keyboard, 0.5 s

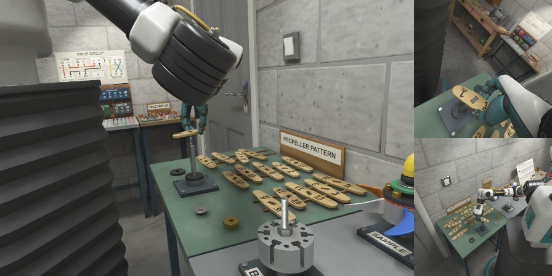R -46 149 774, -7 100 -5, -70 -1 72, 28, tips 15 24 124, 24 68 126, 6 67 125, -10 43 56, -22 42 51. Base. Camera 322, -2 22 97, 100 7 0

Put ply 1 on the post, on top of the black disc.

> f15 w1 q1 l1 x15
